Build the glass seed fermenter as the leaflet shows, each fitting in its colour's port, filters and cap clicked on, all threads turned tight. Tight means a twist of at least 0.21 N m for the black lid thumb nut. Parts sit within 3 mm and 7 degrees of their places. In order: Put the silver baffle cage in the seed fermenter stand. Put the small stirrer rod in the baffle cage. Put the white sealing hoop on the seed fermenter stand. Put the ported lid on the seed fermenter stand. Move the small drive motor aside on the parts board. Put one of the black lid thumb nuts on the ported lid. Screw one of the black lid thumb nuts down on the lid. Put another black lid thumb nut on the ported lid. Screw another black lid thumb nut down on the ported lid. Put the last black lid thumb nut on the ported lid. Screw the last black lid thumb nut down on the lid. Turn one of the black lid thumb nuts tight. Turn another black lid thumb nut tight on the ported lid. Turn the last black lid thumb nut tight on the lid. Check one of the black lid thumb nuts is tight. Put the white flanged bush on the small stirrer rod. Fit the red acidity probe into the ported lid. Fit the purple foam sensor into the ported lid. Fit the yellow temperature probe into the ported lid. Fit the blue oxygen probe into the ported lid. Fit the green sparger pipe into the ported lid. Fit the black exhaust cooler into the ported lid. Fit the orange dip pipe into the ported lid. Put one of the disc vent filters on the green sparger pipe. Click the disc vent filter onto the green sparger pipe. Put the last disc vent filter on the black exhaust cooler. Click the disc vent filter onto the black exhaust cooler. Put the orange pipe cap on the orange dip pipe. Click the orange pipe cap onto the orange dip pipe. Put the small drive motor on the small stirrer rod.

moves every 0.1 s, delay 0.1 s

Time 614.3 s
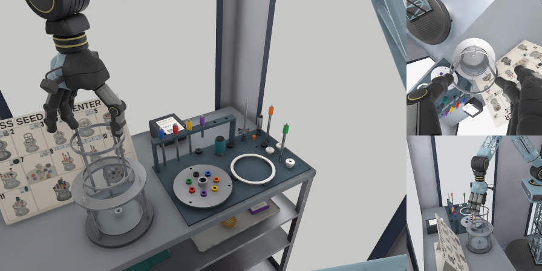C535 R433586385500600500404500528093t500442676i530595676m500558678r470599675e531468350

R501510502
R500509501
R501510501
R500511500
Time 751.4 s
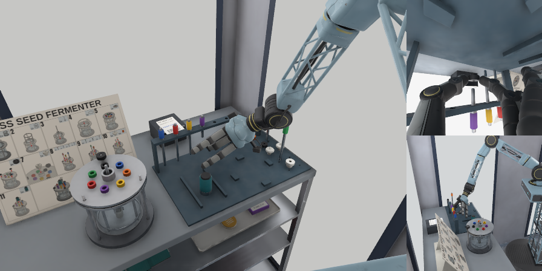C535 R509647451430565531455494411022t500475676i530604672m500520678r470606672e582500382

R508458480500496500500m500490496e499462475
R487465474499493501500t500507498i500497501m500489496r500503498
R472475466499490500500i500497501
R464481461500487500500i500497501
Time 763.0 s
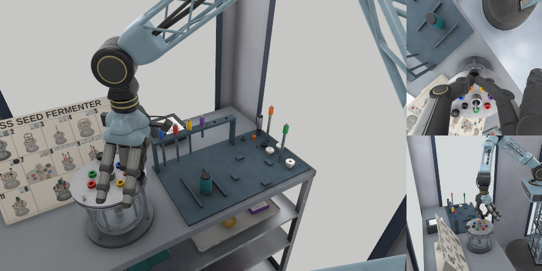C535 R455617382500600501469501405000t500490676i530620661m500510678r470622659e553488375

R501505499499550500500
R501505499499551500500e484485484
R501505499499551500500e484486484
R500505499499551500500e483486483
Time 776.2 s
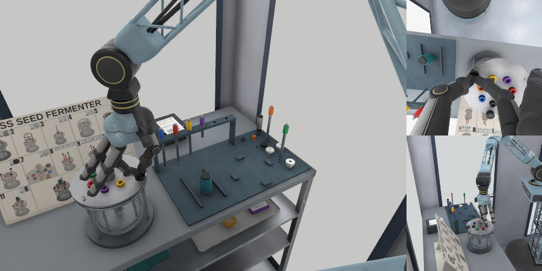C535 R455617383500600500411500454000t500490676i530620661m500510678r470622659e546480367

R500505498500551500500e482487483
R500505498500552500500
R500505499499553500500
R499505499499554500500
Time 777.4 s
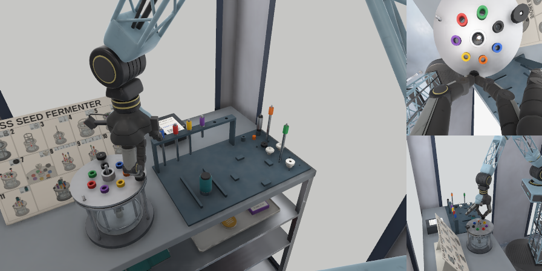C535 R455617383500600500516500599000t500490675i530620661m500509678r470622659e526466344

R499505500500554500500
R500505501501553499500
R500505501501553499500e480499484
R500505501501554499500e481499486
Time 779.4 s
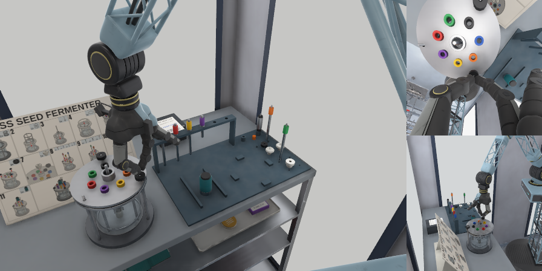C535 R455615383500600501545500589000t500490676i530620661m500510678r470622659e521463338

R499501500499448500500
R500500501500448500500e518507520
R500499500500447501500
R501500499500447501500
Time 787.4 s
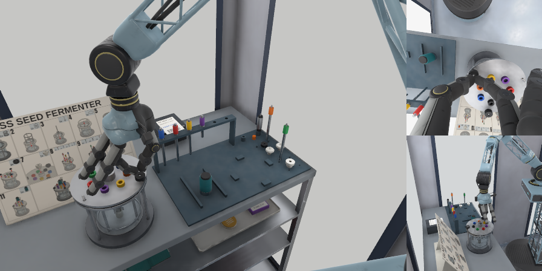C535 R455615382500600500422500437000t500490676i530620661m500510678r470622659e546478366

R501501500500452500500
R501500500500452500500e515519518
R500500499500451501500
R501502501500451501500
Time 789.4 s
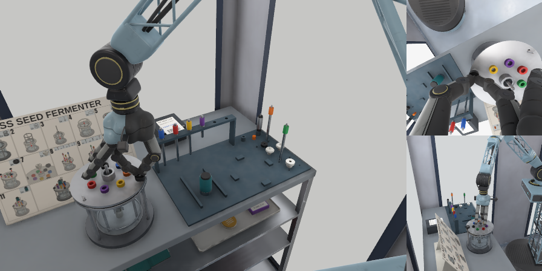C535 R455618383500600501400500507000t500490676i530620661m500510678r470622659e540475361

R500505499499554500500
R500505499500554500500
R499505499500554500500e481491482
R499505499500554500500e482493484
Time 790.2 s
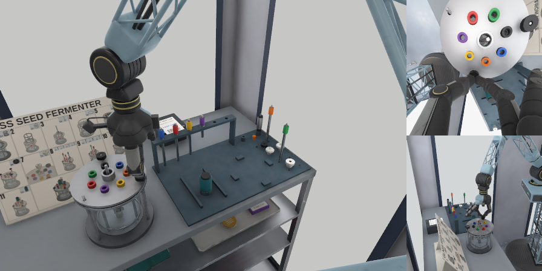C535 R455618383500600500499500600000t500490675i530620661m500510678r470622659e527467346

R499505500500555500500
R499505500501556499500
R499505500501556499500
R499505501500556499500e481499485
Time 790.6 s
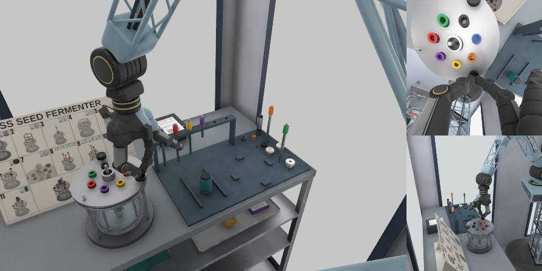C535 R455618382500600500575500566000t500490675i530620661m500510678r470622659e517464336

R500505501500556500500e482500486
R500504501501556500500e482500484
R500503501501554499500
R500502501500539499500
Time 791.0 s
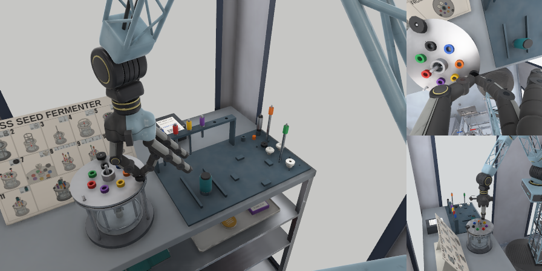C535 R455618382500600500600500496000t500490675i530620661m500510678r470622659e511463329

R500502501500519500500
hold
hold
R500498502500480499500
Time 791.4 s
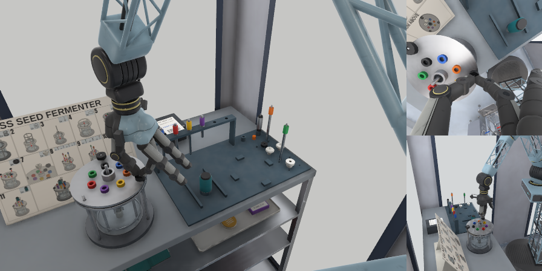C535 R455618382499600500598501480000t500490676i530620661m500510678r470622659e510463328

R500495502500460500500
R500494502500449500500
R501495500500447501500
R500498500500447501500
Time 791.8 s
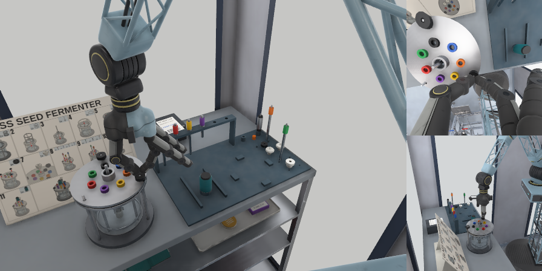C535 R455616383500600500594500534000t500490676i530620661m500510678r470622659e514463331

R500500501500447500500e519503519
R500500501500448500500
R500500500500448500500
R500500499499448501500
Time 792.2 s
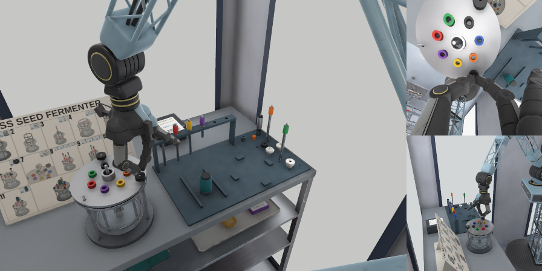C535 R455616383500600500546500589000t500490676i530620661m500510678r470622659e521464338

R499500499499447501500
R500500501500448501500
R500500500500448500500
R500500499500448500500e518509521
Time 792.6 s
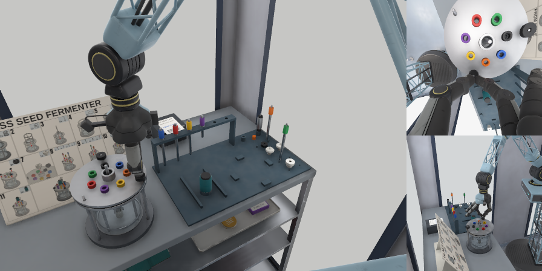C535 R455616383500600500473500596000t500490676i530620661m500510678r470622659e527466345

R500500500500447500500
R501500501500447500500
R500500499499448500500
R499500499499448500500
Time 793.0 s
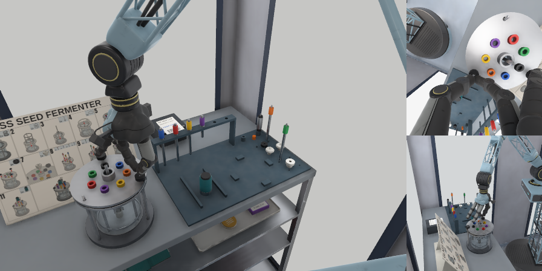C535 R455616383500600500415500552000t500490676i530620661m500510678r470622659e534469352

R500500500500449501500e519514521
R501500500500449501500
R500500499500450501500
R500500499500450500500
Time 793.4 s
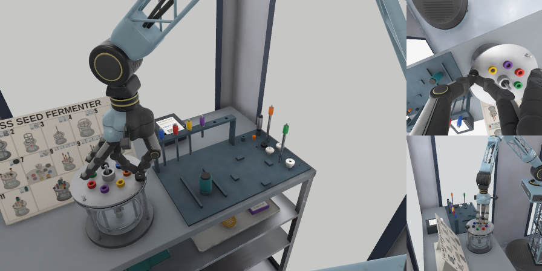C535 R455616382500600500402500482000t500490676i530620661m500510678r470622659e542474361

R500500499500450500500
R501500500500450500500e517519520
R500500500500451500500
R500500500500452500500
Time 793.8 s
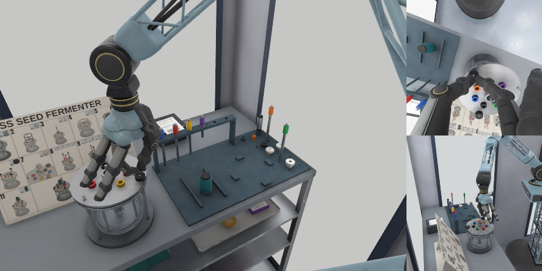C535 R455616382500600500444500417000t500490676i530620661m500510678r470622659e550483370

R500500500500452500500
R501501499500452500500e515521518
R501503500500452501500
R500506500500452501500
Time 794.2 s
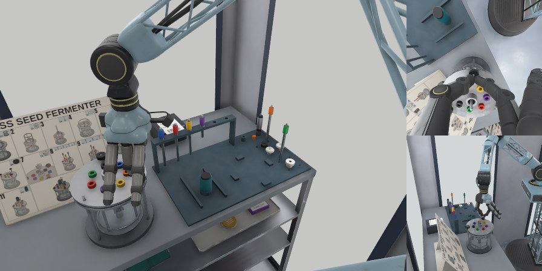C535 R455616382500600500500500400000t500490676i530620661m500510678r470622659e554488375

R500507500500468500500
R499506499500504500500
R500505500500534500500e491490492
R501504499500547499500e488485488
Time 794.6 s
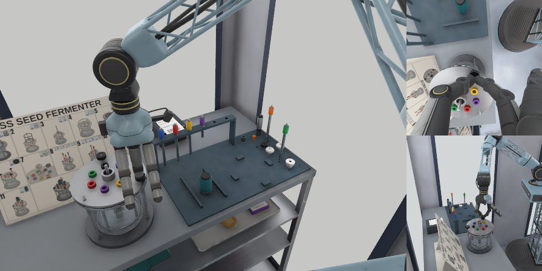C535 R455618382500600500523500403000t500490676i530620661m500510678r470622659e556494379

R501505500499549499500e486484487
R501505500499550500500e485482485
R501504499500550500500e485483485
R501505499499550499500
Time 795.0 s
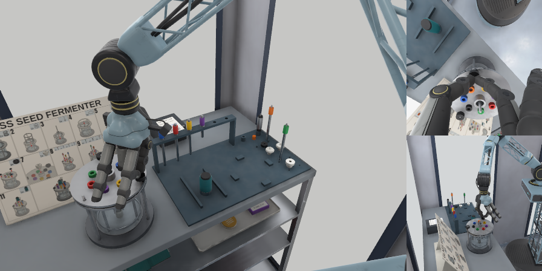C535 R455618383500600501450501413000t500490675i530620661m500510678r470622659e550485372

R500505499499551499500
R501505499499552500500
R501504499500552500500
R501504499499552500500e484487484
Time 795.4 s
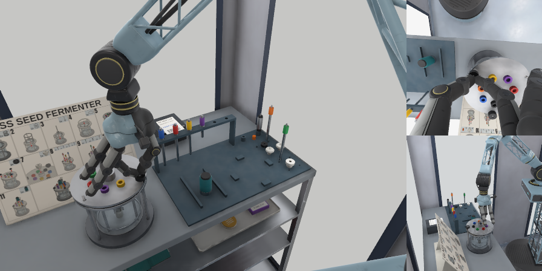C535 R454618383500600500409500458000t500490675i530620661m500510678r470622659e545479366

R501505500499552500500e484489485
R501505500500552500500e483489484
R501505500500553499500
R501505499500554499500
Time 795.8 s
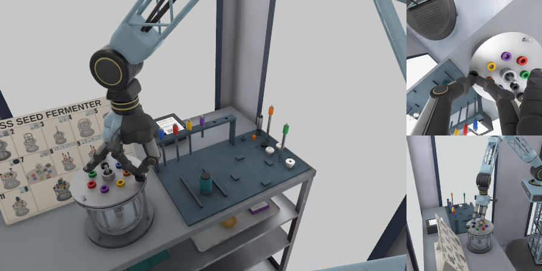C535 R455618383500600500404500528000t500491675i530620661m500510678r470622659e538474359

R501505500500554500500
R501505500500554500500
R501505500500554500500
R501505500500555500500e483494484
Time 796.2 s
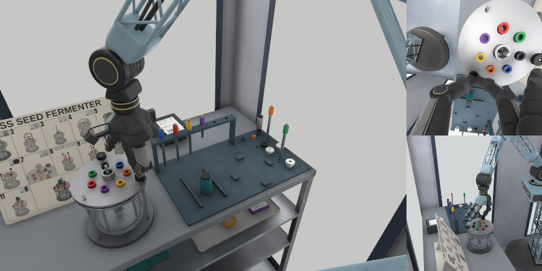C535 R455618383500600500457500590000t500491675i530620661m500510678r470622659e529468349

R501505499500555500500
R501505500500554500500
R501505499500554500500
R500505499500555500500
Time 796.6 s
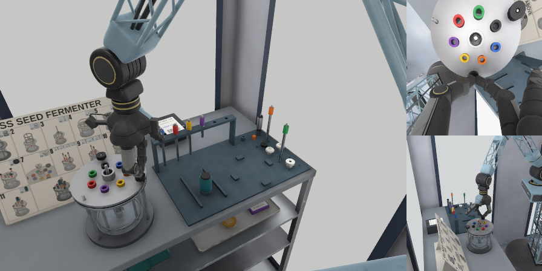C535 R455618383500600500521500598000t500491675i530620661m500510678r470622659e524466343

R501505500500556499500
R501505500500556499500e481499484
R500505500500557499500e482499484
R501505500500556500500e481500483
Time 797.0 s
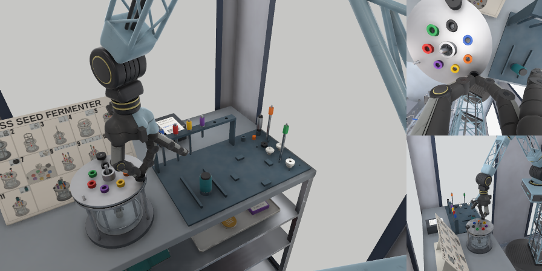C535 R455618382500600500583500556000t500491675i530620661m500510678r470622659e517464336

R501503500501555499500e480499482
R500502500501553499500
R500502501500536499500
R501502502500516500500
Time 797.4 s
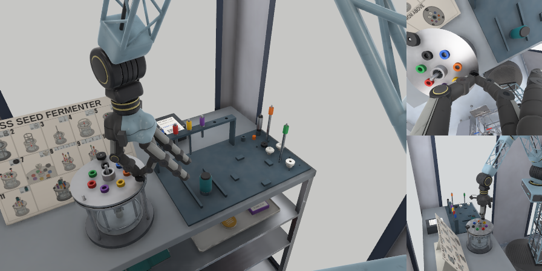C535 R455618382500600500598500483000t500490675i530620661m500510678r470622659e510463328

R501502502
hold
R500500501
R500488501t500497500i500503497m500501499
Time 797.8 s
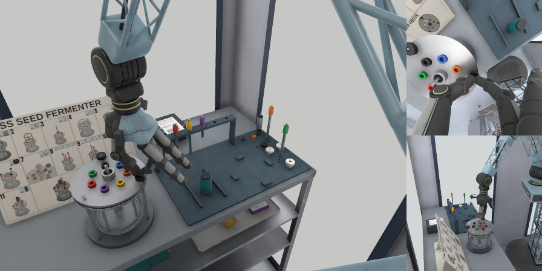C535 R455618382500600500598500480000t500490676i530620661m500510678r470622659e510463328

R502474502500499500500t500489501i500504496m500509500r500501498
R514471510500490500500t500483500i500505496m500515500r500502498
R530480521499480500500t500484500i500503497m500515500r500503497
R542493531498472501500i500505496r500503497
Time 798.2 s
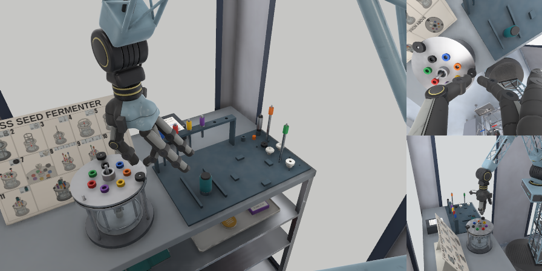C535 R459609384500600500599500489016t500480676i530621660m500519678r470621661e514460325

R546501534497469501500r500505496
R547504533497467500500
R546504534498467500500
R546505534498467500500r500501499
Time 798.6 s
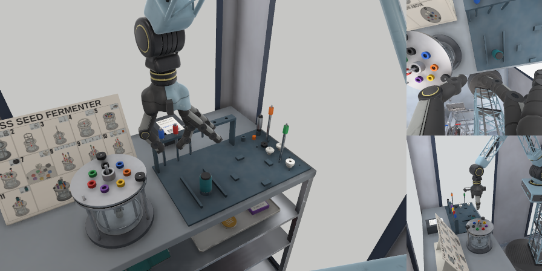C535 R479609400501600496592501538031t500472676i530625657m500526678r470625657e529460337

R547504534498467500500
R546504534498467499500e530509526
R546505534498467499500
R546505533498467499500
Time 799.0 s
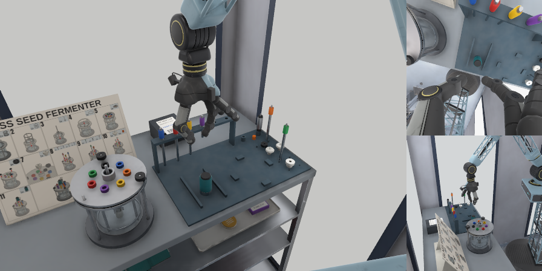C535 R498611414504600494565502576031t500472676i530625657m500526678r470625657e541463348

R546504533498467499500
R546504533499467498500
R546505534499467498500
R546505533499467498500
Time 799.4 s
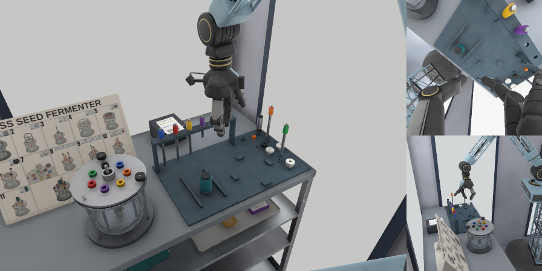C535 R517613428509599495523503597031t500472676i530625657m500526678r470625657e552468356

R547505533500468498500
R546504533500467498500
R546504532500467498500e530511512
R546504533501467498500e531512511
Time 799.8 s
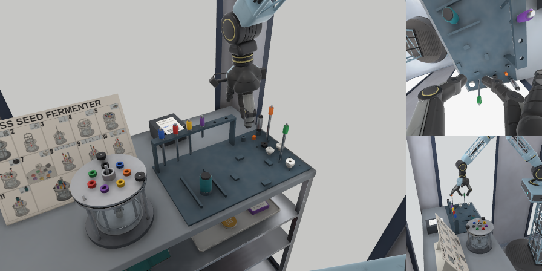C535 R535615442513599498477505597031t500472676i530625657m500526678r470625657e563472362

R547505533501467498500e531512510
R546505533501467498500e531511509
R545507532501468498500e532513510
R539513532502471498500e529517512
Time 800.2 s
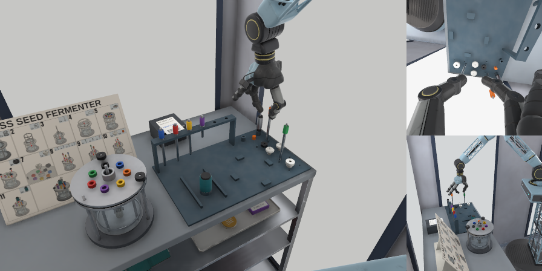C535 R552616454515599505440505580031t500472676i530625657m500526678r470625657e573476365

R532522531502475498500
R516533526502483499500
R503540520501491499500
R492544515
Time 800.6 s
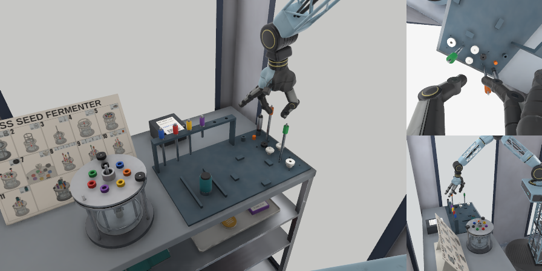C535 R563627466514598510419505558031t500472676i530625657m500526678r470625657e583485372

R489543513501499500500
R489541512
R491537509
R493529505
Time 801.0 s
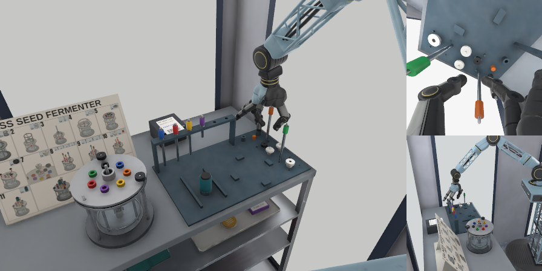C535 R559645471514598511418506557031t500472676i530625657m500526678r470625657e579501383

R495521501
R498513498
R500508498
R500504499
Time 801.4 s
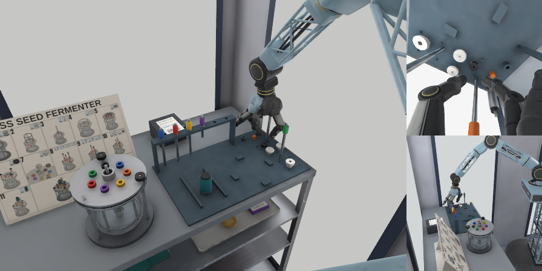C535 R557652472514598511418505557031t500472676i530625657m500526678r470625657e577505385

R499502499
R499501499
hold
hold
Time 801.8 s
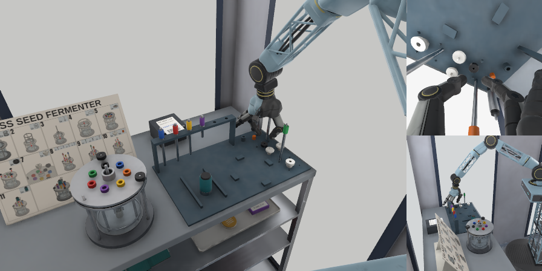C535 R557653471514598511418505557031t500472676i530625657m500526678r470625657e576505386

R500508498e502505502
R500516496e502509504
R500519495
R499515496
R499511497
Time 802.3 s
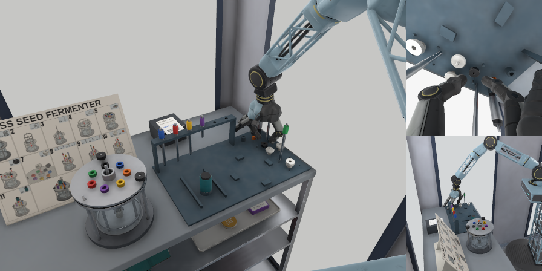C535 R557658470514598511418505557031t500472676i530625657m500526678r470625657e577508387

R499510498
R500509499
R499506499
R500504499
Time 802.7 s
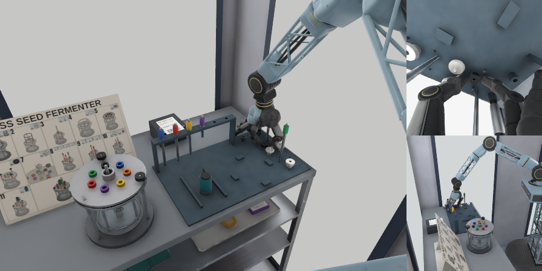C535 R557662469514598511418505557031t500472676i530625657m500526678r470625657e576510388

hold
Rm500500501
R500502499
R500502499500500500500
hold
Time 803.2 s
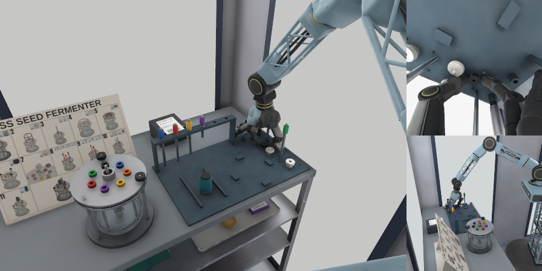C535 R557663469514598512418505557031t500472676i530625657m500526678r470625657e576510388

Rm500501501
hold
Rt500502500m500499501
Rt500505500m500496501
Rm500496500
Rt500505500m500495500
